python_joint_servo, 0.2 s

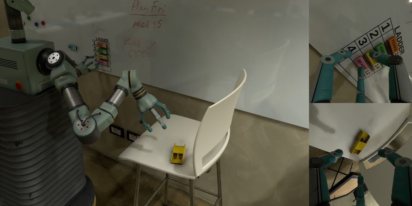R joints -49 43 76 131 92 -134 103, 127 -676 860, 11 -56 -82, 25 -79 57, 95, tips 0 -56 146, 48 28 146, -48 28 146. L joints 49 30 -78 85 -46 -61 -46, 696 127 855, 96 -15 23, -23 4 97, 50, tips 0 33 147, 29 -16 147, -29 -16 147. Torso joints 264. Base. Camera -887 -1164 1521, 80 41 -44, 46 -89 0
right.servo_j([-0.856, 0.756, 1.326, 2.281, 1.604, -2.333, 1.804])
right.gripper.move(0.095)
right.move_thumb(0.000, -0.056, 0.146)
right.move_index(0.048, 0.028, 0.146)
right.move_middle(-0.048, 0.028, 0.146)
left.servo_j([0.854, 0.517, -1.360, 1.486, -0.797, -1.073, -0.810])
left.gripper.move(0.050)
left.move_thumb(0.000, 0.033, 0.147)
left.move_index(0.029, -0.016, 0.147)
left.move_middle(-0.029, -0.016, 0.147)
torso.move(0.264)
base.move(0.000, 0.000, 0.000)

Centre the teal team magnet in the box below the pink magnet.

right.servo_j([-0.854, 0.755, 1.326, 2.279, 1.603, -2.332, 1.800])
right.move_middle(-0.049, 0.028, 0.146)
left.servo_j([0.904, 0.693, -1.365, 1.524, -0.850, -0.921, -0.729])
left.gripper.move(0.049)
left.move_index(0.029, -0.017, 0.147)
